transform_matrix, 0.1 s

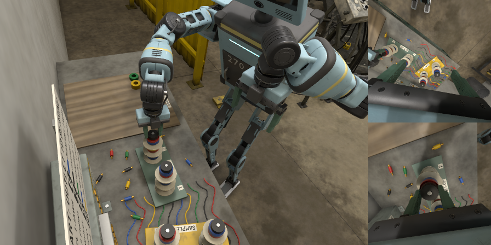R 613 -26 989, 0 0 -100, -90 44 0, 41. L 506 268 1259, 0 0 -100, 0 100 0, 110. Base. Camera 1015 463 1755, -51 -44 -74, -72 69 9
right matrix: -0.442 -0.897 -0.001 0.613 -0.897 0.442 0.002 -0.026 -0.001 0.002 -1.000 0.989; gripper: 0.041
left matrix: -1.000 0.001 0.002 0.506 0.001 1.000 -0.001 0.268 -0.002 -0.001 -1.000 1.259; gripper: 0.110
base: 0.000 0.000 0.000

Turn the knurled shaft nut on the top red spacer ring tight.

right matrix: -0.442 -0.897 -0.001 0.613 -0.897 0.442 0.002 -0.026 -0.001 0.002 -1.000 0.991; gripper: 0.056
left matrix: -1.000 0.001 0.002 0.506 0.001 1.000 -0.002 0.268 -0.002 -0.002 -1.000 1.259
